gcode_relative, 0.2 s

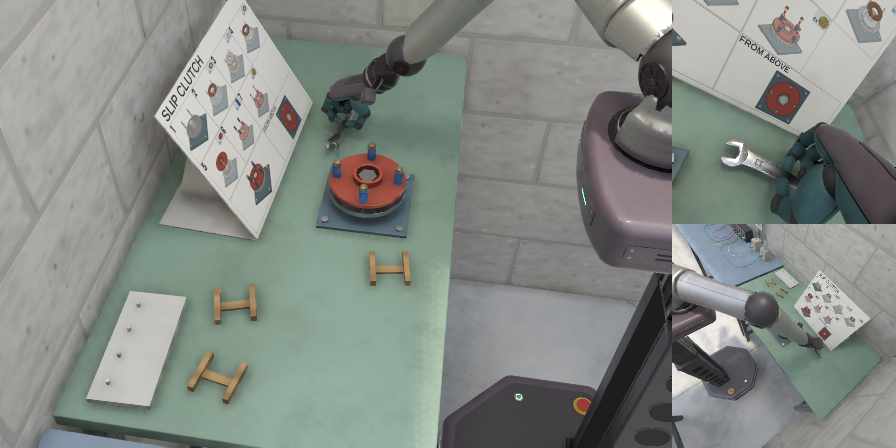R 548 -388 883, 4 -1 -100, 95 -30 4, 2, tips 17 34 106, 19 57 107, 7 45 63, -10 43 56, -22 42 51. Base. Camera 360 815 1875, 12 -68 -73, -99 -17 0

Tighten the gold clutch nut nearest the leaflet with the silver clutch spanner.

G91 G1 X5.8 Y7.1 Z12.6 A0.0 B1.7 C4.5 S0.0
